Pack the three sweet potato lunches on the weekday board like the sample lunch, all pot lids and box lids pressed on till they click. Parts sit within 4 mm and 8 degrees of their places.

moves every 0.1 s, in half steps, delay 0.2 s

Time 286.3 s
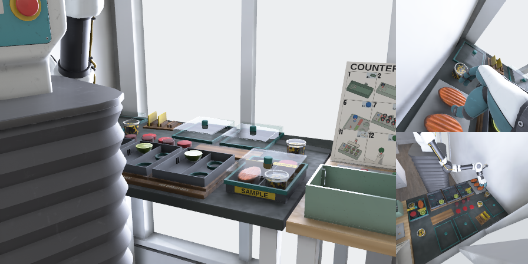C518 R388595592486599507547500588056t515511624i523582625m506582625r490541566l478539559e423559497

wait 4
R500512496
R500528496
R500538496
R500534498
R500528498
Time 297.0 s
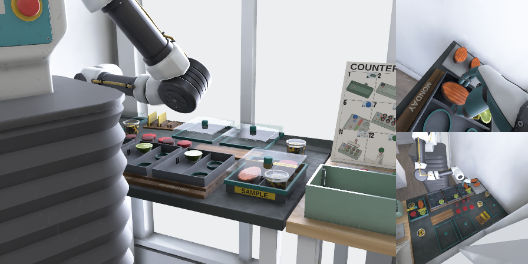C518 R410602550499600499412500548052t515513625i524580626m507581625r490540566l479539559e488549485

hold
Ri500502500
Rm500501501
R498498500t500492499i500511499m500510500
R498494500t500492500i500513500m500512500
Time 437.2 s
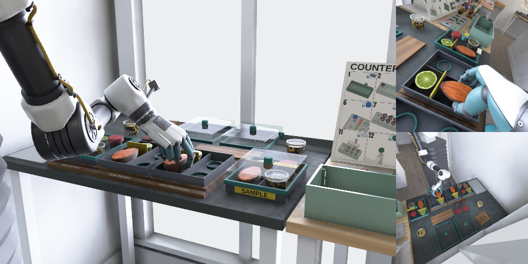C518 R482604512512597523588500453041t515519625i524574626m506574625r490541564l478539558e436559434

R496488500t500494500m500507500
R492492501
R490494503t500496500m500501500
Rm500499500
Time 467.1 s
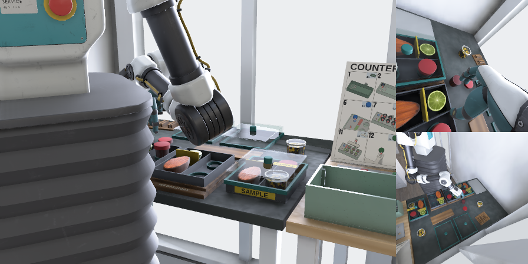C518 R462592560500600500468500595068t515505624i524589625m507588625r490541566l479540559e496562467

R449496614502486500500
R449494614502486500500
R449496614502486500500
R453496605502486498500
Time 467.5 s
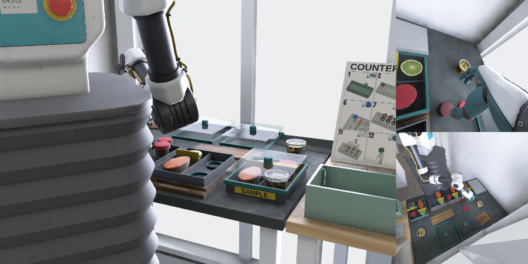C518 R452592585500600500458500591068t515505624i524589625m507588625r490541566l479540559e480561488

R456496595502488500500
R465496578502490500500
R474496560502492500500
R484496537
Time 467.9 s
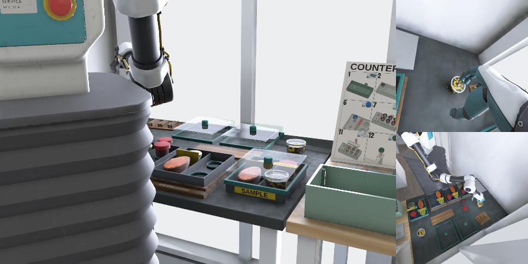C518 R442592606500600500449500586068t515505624i524589625m507588625r490541566l479540559e466551508

hold
hold
hold
hold
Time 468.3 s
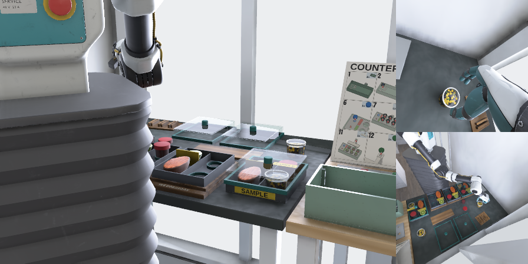C518 R439592615500600500446500584068t515505624i524589625m507588625r490541566l479540559e461543516

R498496498
R498504498
R498516498
R500532498
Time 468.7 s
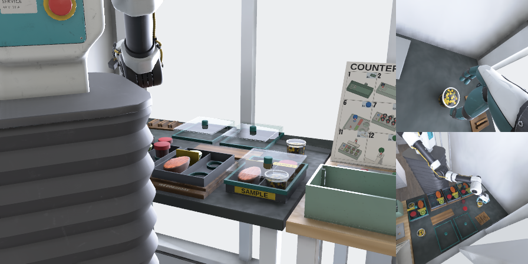C518 R439592615500600500446500584068t515505624i524589625m507588625r490541566l479540559e461544516

R500542498
R500544498
R500538498
R500530496
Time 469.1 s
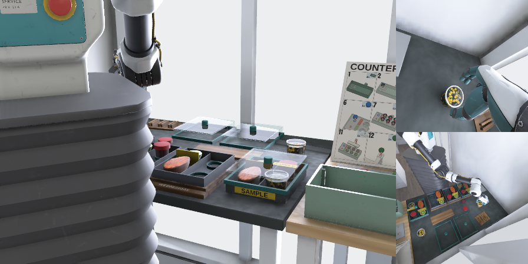C518 R439598615500600500446500584068t515505624i524589625m507588625r490541566l479540559e461543516

R500522496
R500514496
hold
hold
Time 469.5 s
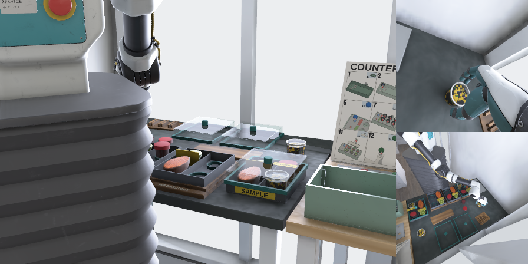C518 R439605615500600500446500584068t515505624i524589625m507588625r490541566l479540559e460542517

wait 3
R500494496
R502494496
R502494496
hold
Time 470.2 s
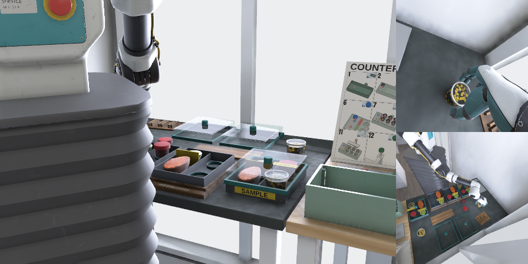C518 R439606615500600500446500584068t515505624i524589625m507588625r490541566l479540559e460542517

hold
Rt500509500i500491500m500490500
Rt500512500i500488500m500488500
Rt500511500i500488500m500489500
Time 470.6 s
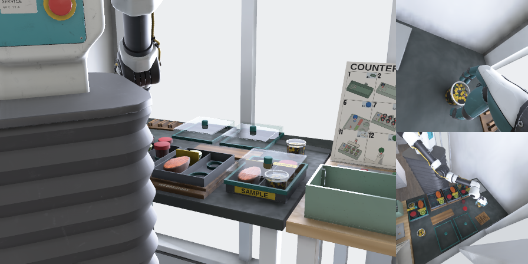C518 R439605615500600500446500584068t515506624i524588625m507588625r490541566l479540559e460543517

Rt500498500i500495500m500499500
Rt501502500i499499500m500499500
Rt501509499i499498499m500497499r500500498l500500498
Rt501516498i499496499m500494498r500500497
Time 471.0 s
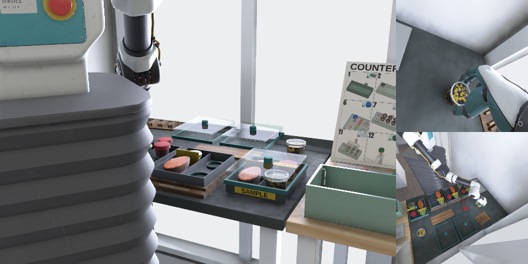C518 R439605615500600500446500584051t515512625i524578626m507578626r490541566l479540559e460543517

Ri499494499m500493498r500500497l501500497
R500490498500498500500t501515498i499491499m500492498r500500497
R500480496500496500500r500500497l501500498
R500466498500492500500r500500497l500500498
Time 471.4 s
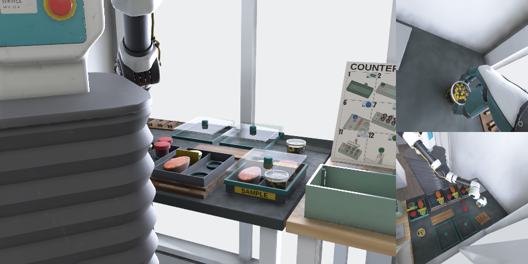C518 R439605615500600500446500584048t515515624i524578625m507578625r490541563l479540557e460543517

R498450496500486500500r500500497l500500498
R500434494500480500500
R503418484500476500500t500514498r500501497l500501498
R508420463500472500500
